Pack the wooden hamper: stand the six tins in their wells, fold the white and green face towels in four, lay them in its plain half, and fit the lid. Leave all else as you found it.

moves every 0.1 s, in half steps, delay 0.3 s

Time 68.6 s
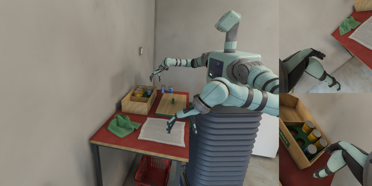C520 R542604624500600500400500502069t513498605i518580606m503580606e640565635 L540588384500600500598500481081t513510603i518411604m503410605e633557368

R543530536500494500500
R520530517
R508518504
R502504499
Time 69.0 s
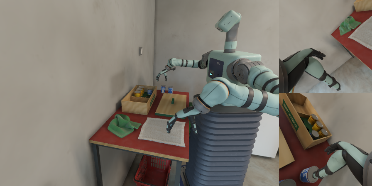C520 R558608637499600500400499494069t513498605i518580606m503580606e654569632 L540588384500600500598500481081t513510603i518411604m503410605e633557368

hold
hold
R503508503
R504522505
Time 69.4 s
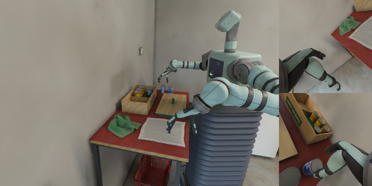C520 R559612638500600500400500494069t513498605i518580606m503580606e654570631 L540588384500600500598500481081t513510603i518411604m503410605e633557368

R504536507
R504546507
R503542503
R501528502
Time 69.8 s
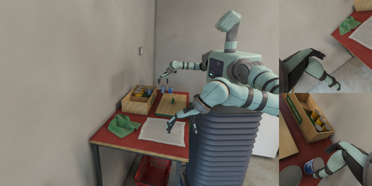C520 R560617639500600500400500494069t513498605i518580606m503580606e654573630 L540588384500600500598500481081t513510603i518411604m503410605e633557368

R500512500
hold
R502498499
Rt500502500i500498500m500498500
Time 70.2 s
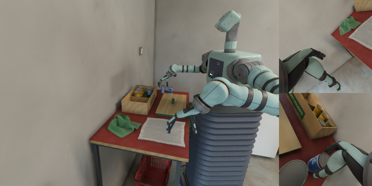C520 R560624639500600500400500494069t513498605i518580606m503580606e654577628 L540588384500600500598500481081t513510603i518411604m503410605e633557368

Rt500504500i500496500m500496500
Rt500504500i500496500
Rt500504500i500496500m500496500
Rt500504500i500496500m500495500
Rt500504500i500496500
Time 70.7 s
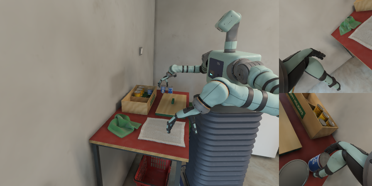C520 R560624639500600500400500494063t513501605i517577606m503577606e654577628 L540588384500600500598500481081t513510603i518411604m503410605e633557368

Rt500504500i500496500m500495500
Rt500504500i500496500m500495500
Rt500504500i500496500m500494500
Rt500504500i500495500m500494500
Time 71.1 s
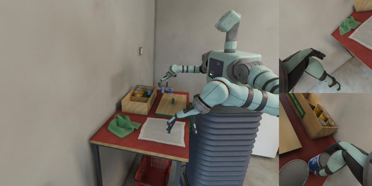C520 R560624639500600500400500494054t513506605i517572605m503572606e654577628 L540588384500600500598500481081t513510603i518411604m503410605e633557368

Rt500504500i500495500m500494500
Rt500504500i500495500m500500499
Rt500499500i500495500
Ri500495500
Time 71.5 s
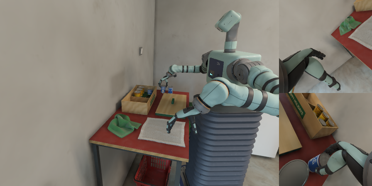C520 R560624639500600500400500494044t513510605i517567606m503566606e654577628 L540588384500600500598500481081t513510603i518411604m503410605e633557368

Rt500509499i500494499m500495499
Rt501521497i500489498m501491499
Rt502530493i500484496m501489498
hold
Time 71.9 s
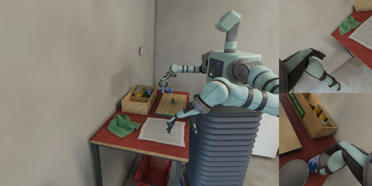C520 R560624639500600500400500494044t513508605i517563606m503567605e654577628 L540588384500600500598500481081t513510603i518411604m503410605e633557368

Rt502529493i499482495m500489497
Rm500488497
hold
R500494500
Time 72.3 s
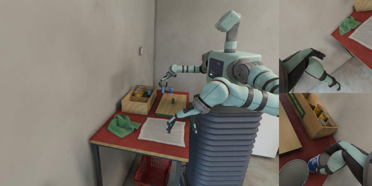C520 R560624639500600500400500494040t513512605i518563605m504564605e654577628 L540588384500600500598500481081t513510603i518411604m503410605e633557368

R500482500
R500464500
R502436499
R502410499e504450520
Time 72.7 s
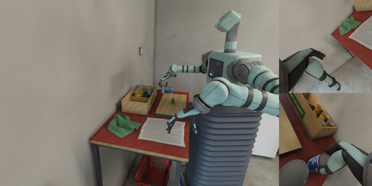C520 R560623639500600500400500494039t513511605i518563605m503564605e654576629 L540588384500600500598500481081t513510603i518411604m503410605e633557368

R499398498e498448520
R495398491
R476418470499504498500
R453444446499508498500
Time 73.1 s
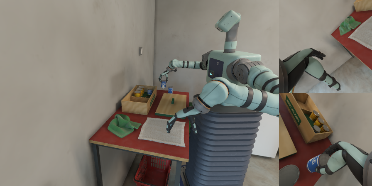C520 R560605639500600500400500494039t513511605i517562605m503564605e655566632 L540588384500600500598500481081t513510603i518411604m503410605e633557368

R437470430500508500500
R431490422499508503500
R430496420499508503500
R432496419498510501500e411458505 Le500502500
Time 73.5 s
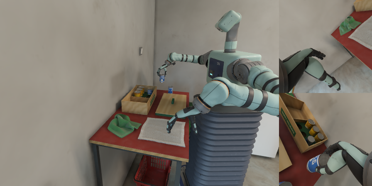C520 R551593629501600500400501498039t513511605i517562605m503564605e646554637 L540588384500600500598500481081t513510603i518411604m503410605e633557368

R434496420498510501500e405478499 Le498502501
R434496425499510503500e405514491
R436496426499508503500e408548483
R441496429499506503500
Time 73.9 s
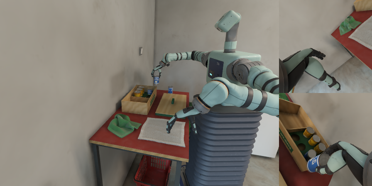C520 R535593611501600500400501506039t513511605i517562605m503564605e626546638 L540588384500600500598500481081t513510603i518411604m503410605e633557368

R452498442501504502500
R465506457
R484528476
R498550492
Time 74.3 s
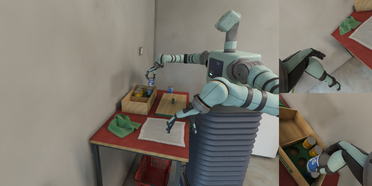C520 R522593597501600500401501511039t513511605i517562605m503564605e608556634 L540588384500600500598500481081t513510603i518411604m503410605e633557368

R502568499
R503574501
R503560501
R503538501
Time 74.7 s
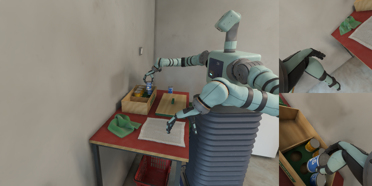C520 R520604593500600500401500511039t513511605i517562605m503564605e605564631 L540588384500600500598500481081t513510603i518411604m503410605e634557368

R503516501500500500500
hold
hold
R502496499
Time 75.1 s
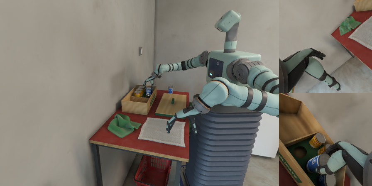C520 R520614593500600500401500511039t513511605i517562605m503564605e607570630 L540588384500600500598500481081t513510603i518411604m503410605e633557368

R501500502
R501504502
R501506502
R501506502
R501506502
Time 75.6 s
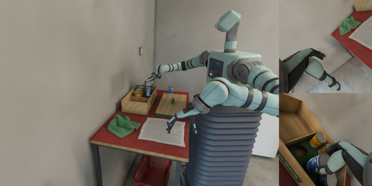C520 R519615593500600500401500511039t513511605i517562605m503564605e607570629 L540588384500600500598500481081t513510603i518411604m503410605e633557368

R503508501
R503508501
R503506501
R502506499
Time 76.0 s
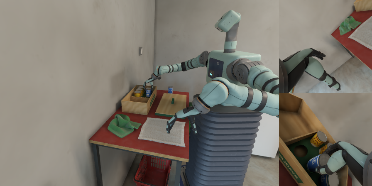C520 R519617594500600500401500511039t513511605i517562605m503564605e607571629 L540588384500600500598500481081t513510603i518411604m503410605e633557368

R502508499
R502508499
R503506501
R503506501
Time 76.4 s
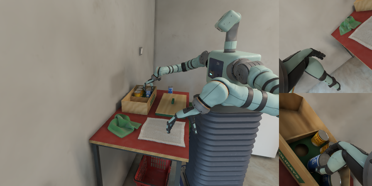C520 R519620594501600500401501511039t513511605i517562605m503564605e607573628 L540588384500600500598500481081t513510603i518411604m503410605e633557368

R503506501
R503506501
R502506499
hold
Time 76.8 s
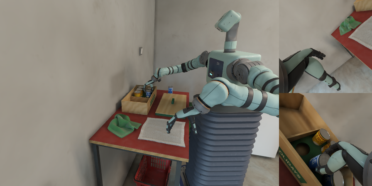C520 R519622594501600500401501511039t513511605i517562605m503564605e607574628 L540588384500600500598500481081t513510603i518411604m503410605e633557368

hold
hold
Re504520492
Re510546480
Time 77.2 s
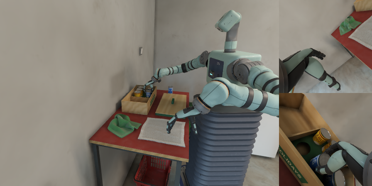C520 R519623594500600500401500511039t513511605i517562605m503564605e607574628 L540588384500600500598500481081t513510603i518411604m503410605e633557368

Re512560471
Re511564463
Re509558463
R503502501
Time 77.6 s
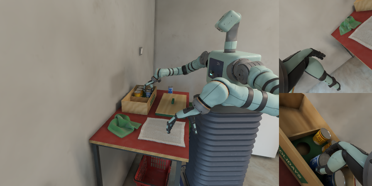C520 R519623594500600500401500511039t513511605i517562605m503564605e609582624 L540588384500600500598500481081t513510603i518411604m503410605e633557368

hold
hold
R501496502
hold
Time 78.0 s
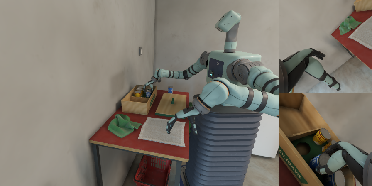C520 R519623594500600500401500511039t513511605i517562605m503564605e610589620 L540588384500600500598500481081t513510603i518411604m503410605e633557368

R503498501
hold
hold
hold
hold
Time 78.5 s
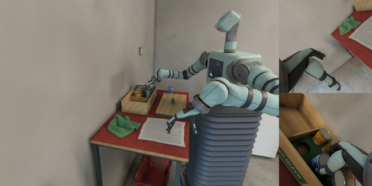C520 R519623594500600500401500511039t513511605i517562605m503564605e610589620 L540588384500600500598500481081t513510603i518411604m503410605e633557368

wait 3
Rt501521496i500488498m500492498
Rt500506500i500496500m500498500
Rt500499500i500501500m500501500
Rt500499500i500501500m500501500
Rt500499500i500502500m500502500
Rt500498500i500502500m500502500
Rt500495500i500507500m500506500
Ri500507500m500506500
Rt499499500
hold
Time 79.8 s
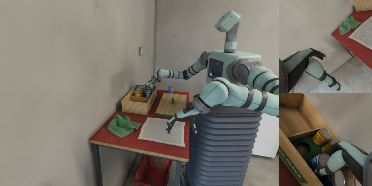C520 R519623594500600500401500511048t513507605i518567606m503567605e610589620 L540588384500600500598500481081t513510603i518411604m503410605e633557368

R503494501
R504484501t500501500
R506468500
R504440501t500501500
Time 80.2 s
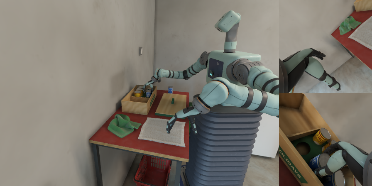C520 R519622594500600500401500511054t513505605i518572606m503572605e610589620 L540588384500600500598500481081t513510603i518411604m503410605e633557368

R510418505t500496500i500505500m501505500
R534424521t500493500i500508500m501508500
R558442536
R577470549e579470536
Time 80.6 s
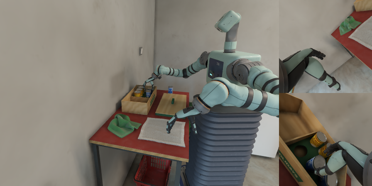C520 R520611594500600500401500511055t513505605i518573606m503573605e609584623 L540588384500600500598500481081t513510603i518411604m503410605e633557368

R587494556e599482527
R592504558e607486518
R592504557e609490507
R590504557e608494495
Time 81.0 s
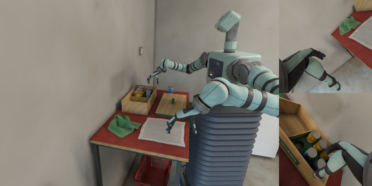C520 R536603604500600500401500511068t513499605i518580606m504580605e625577631 L540588384500600500598500481081t513510603i518411604m503410605e633557368

R590504557e605498485
R590506557e604502477
R590508557e599504468
R585516555
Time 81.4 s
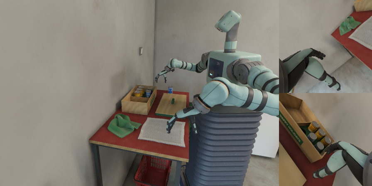C520 R555604616500600500401500511068t513499605i518580606m504580605e649576630 L540588384500600500598500481081t513510603i518411604m503410605e633557368

R572524548
R546530531
R519528513
R506516504
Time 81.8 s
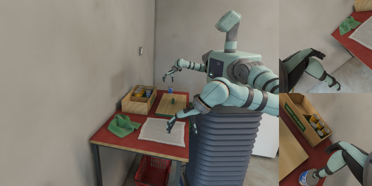C520 R573608627500600500401500511068t513499605i518580606m504580605e668577622 L540588384500600500598500481081t513510603i518411604m503410605e633557368

hold
R500498500
hold
hold
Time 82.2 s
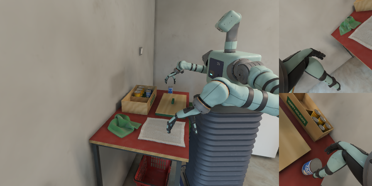C520 R576612629500600500401500511068t513499605i518580606m504580605e670579620 L540588384500600500598500481081t513510603i518411604m503410605e633557368

hold
hold
R498498501
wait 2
R500500500
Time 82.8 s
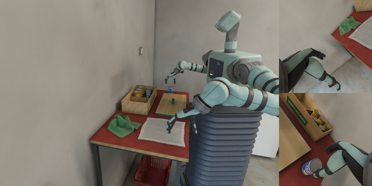C520 R575612629500600500401500511068t513499605i518580606m504580605e670579620 L540588384500600500598500481081t513510603i518411604m503410605e633557368

R503510501
R505520503
R507536502501500502500
R505548503e503536472
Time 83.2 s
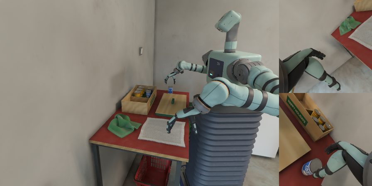C520 R575613629500600500401500511068t513499605i518580606m504580605e670580620 L540588384500600500598500481081t513510603i518411604m503410605e633557368

R503540503e499532477
R503528501
hold
R500502500
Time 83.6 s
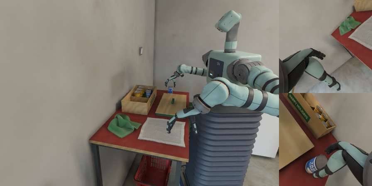C520 R576622630499600500401499511068t513499605i518580606m504580605e671586615 L540588384500600500598500481081t513510603i518411604m503410605e633557368

hold
Rt500504500i500496500m500495500
hold
Rm500495500
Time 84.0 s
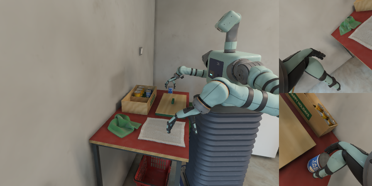C520 R576624629500600500401500511068t513499605i518580606m504580605e671587614 L540588384500600500598500481081t513510603i518411604m503410605e633557368

Rt500503500i500496500m500495500
Rt500503500i500496500m500495500
Rt500503500i500496500m500495500
Rt500503500i500496500m500495500
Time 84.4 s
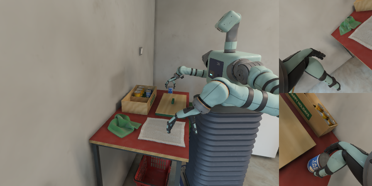C520 R576624629500600500401500511059t513503605i518575606m504574605e671587614 L540588384500600500598500481081t513510603i518411604m503410605e633557368

Rt500503500i500496500m500495500
Rt500503500i500496500m500495500
Rt500503500i500496500m500495500
Rt500504500i500495500m500495500
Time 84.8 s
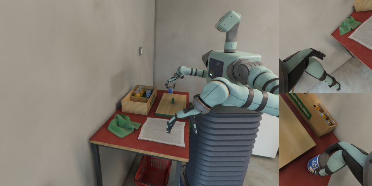C520 R576624629500600500401500511050t513506605i518570606m504568605e671587614 L540588384500600500598500481081t513510603i518411604m503410605e633557368

Ri500495500m499500500
Rt500499500i500495500
Ri500494500
Rt500504499i500496499m500497499
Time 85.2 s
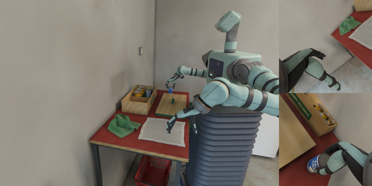C520 R576624629500600500401500511044t513508605i518565606m504564606e671587614 L540588384500600500598500481081t513510603i518411604m503410605e633557368

Rt501517498i500491498m500494498
Rt502527495i499486496m501491498
Rt502529494i499484496m501491498
Rt502529493i499482495m501489497
hold
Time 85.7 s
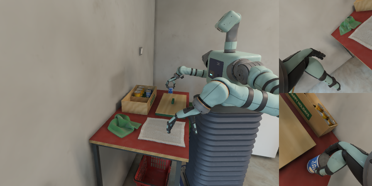C520 R576624630500600500401500511041t513509604i518562605m503563605e671587614 L540588384500600500598500481081t513510603i518411604m503410605e633557368

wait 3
R500482500
R500464500
R500438500
R503414501
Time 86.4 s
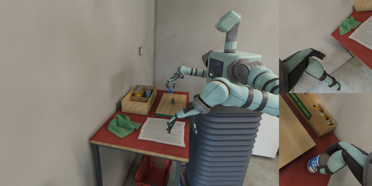C520 R576624629500600500401500511039t514511604i518562605m503563605e671587614 L540588384500600500598500481081t513510603i518411604m503410605e633557368

R500400500e497442537
R494400494
R471418476
R448442456
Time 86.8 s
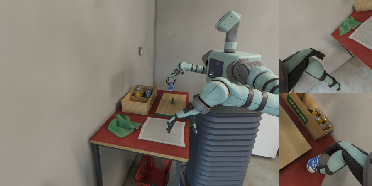C520 R577609630500600500401500511039t514511604i518562605m503563605e671576621 L540588384500600500598500481081t513510603i518411604m503410605e633557368

R433468442
R425488436
R422498433498500501500e404472533
R421498431e395466527
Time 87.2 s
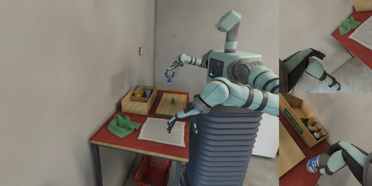C520 R569593623500600500401500511039t514511604i518562605m503563605e660564631 L540588384500600500598500481081t513510603i518411604m503410605e633557368

R421496431e391458520
R423496432e390460510
R424496434e391482500
R422496435e391516487
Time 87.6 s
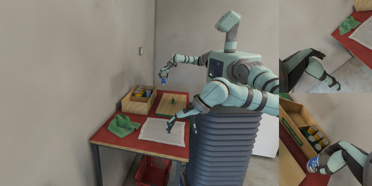C520 R551593608501600500401501511039t514511604i518562605m503563605e637556638 L540588384500600500598500481081t513510603i518411604m503410605e633557368

R422496433e388544473
R423496432e393550463
R428496435e402546456
R437496441t500528494
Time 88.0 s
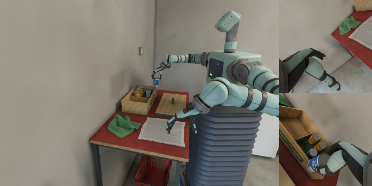C520 R534593594500600500401500512039t514511604i518562605m503563605e613557635 L540588384500600500598500481081t513510603i518411604m503410605e633557368

R450502451
R465510463
R481532481
R496552495
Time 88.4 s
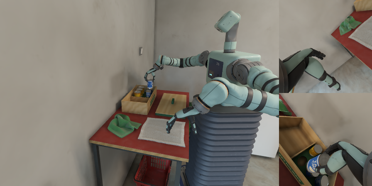C520 R518594581500600500401500512039t513511604i518562605m503563605e595565626 L540588384500600500598500481081t513510603i518411604m503410605e633557368

R502568499
R503572501t503529493
R503558501
R502536499
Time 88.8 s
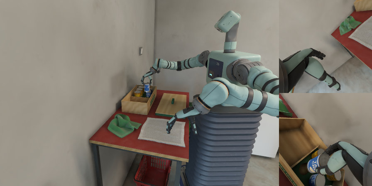C520 R515603577500600500401500511039t512510605i518561605m504563605e594572623 L540588384500600500598500481081t513510603i518411604m503410605e634557368

R502516499
hold
hold
hold
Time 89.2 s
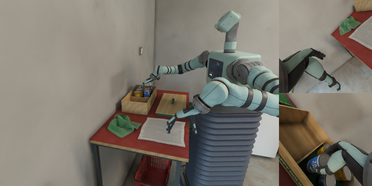C520 R514614577500600500401500511039t512510605i518561605m504563605e596577621 L540588384500600500598500481081t513510603i518411604m503410605e633557368

hold
R503496501
R504496501
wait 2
Rt504529493
